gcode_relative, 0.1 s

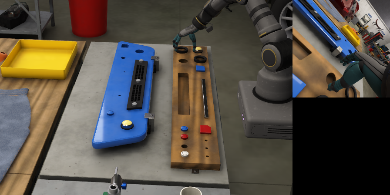R 378 -400 69, 0 0 -100, 100 -3 0, 68, tips 13 0 105, 17 81 106, 4 79 105. Base. Camera 453 1587 969, 4 -86 -50, -100 -6 2

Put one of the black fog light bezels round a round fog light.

G91 G1 X-14.2 Y-5.5 Z-7.0 A0.0 B0.0 C0.0 S69.5
